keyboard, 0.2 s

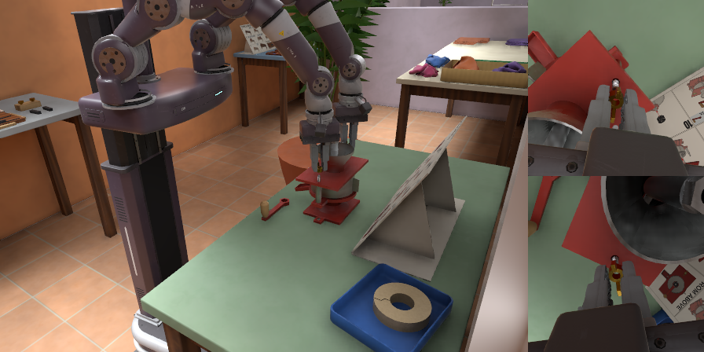R 128 441 937, 2 100 1, 100 -2 9, 15. L 234 443 1089, -1 100 -2, 100 1 9, 15. Base. Camera 622, -2 44 90, 100 4 0

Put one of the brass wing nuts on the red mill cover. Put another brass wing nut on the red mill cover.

R> a1 f8 j1 x15 L> f8 q1 l1 x15
